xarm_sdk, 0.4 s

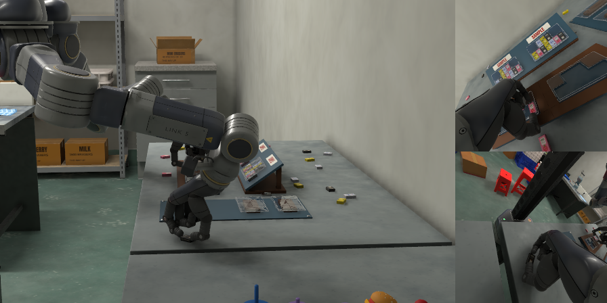R 406 -393 1, 0 0 -100, -71 70 0, 11, tips 18 28 106, 18 64 108, 6 43 72, -10 40 64, -21 39 58. L 432 147 19, 0 -4 -100, -100 -3 0, 17, tips 17 -25 107, 17 -69 108, 6 -44 70, -9 -40 62, -22 -40 55. Base. Camera 374 -1601 407, 9 98 -19, 100 -9 0
right.set_servo_cartesian([405.8, -392.7, 1.2, -180.0, -0.1, -134.8])
right.set_gripper_position(94)
right.move_thumb(17.6, 28.1, 106.0)
right.move_index(18.1, 64.1, 107.5)
right.move_middle(6.3, 43.4, 71.9)
right.move_ring(-9.8, 40.2, 63.7)
right.move_little(-21.2, 39.0, 57.7)
left.set_servo_cartesian([431.7, 147.1, 19.1, 179.9, -2.2, -88.5])
left.set_gripper_position(151)
left.move_thumb(16.7, -24.7, 106.7)
left.move_index(17.1, -69.4, 108.1)
left.move_middle(6.2, -44.2, 70.0)
left.move_ring(-9.5, -39.8, 62.0)
left.move_little(-21.8, -40.0, 55.4)
base.move(0.0, 0.0, 0.0)

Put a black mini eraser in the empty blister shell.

right.set_servo_cartesian([406.4, -378.8, 19.6, -180.2, -0.3, -140.3])
right.set_gripper_position(0)
right.move_thumb(17.4, 31.2, 104.9)
right.move_index(17.9, 59.5, 106.4)
right.move_middle(6.4, 43.4, 67.1)
right.move_ring(-9.8, 40.2, 59.1)
right.move_little(-20.6, 39.6, 55.0)
left.set_servo_cartesian([435.4, 155.1, 31.8, 179.8, -2.2, -89.9])
left.set_gripper_position(148)
left.move_thumb(16.6, -24.7, 106.7)
left.move_index(17.2, -69.1, 108.0)
left.move_middle(6.2, -43.3, 74.1)
left.move_ring(-9.5, -40.0, 65.3)
left.move_little(-21.8, -40.2, 58.6)
base.move(-0.1, -0.2, 0.0)
